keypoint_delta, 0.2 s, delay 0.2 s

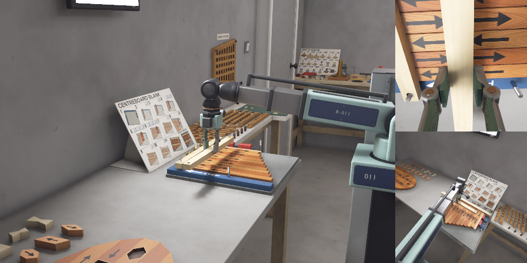R 51 472 1534, 0 100 -1, 90 0 -43, 27. Base. Camera 1440, 0 26 97, 100 0 0

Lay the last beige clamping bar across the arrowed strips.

R619503556511501496493501505 B500500500
